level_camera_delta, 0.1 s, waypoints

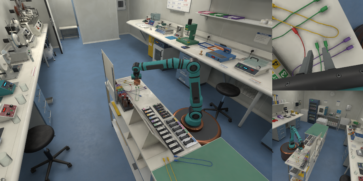R -4 901 1395, -2 98 20, 100 0 10, 24. Camera 981, 0 59 81, 100 1 0

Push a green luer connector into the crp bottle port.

R499503501502497501500
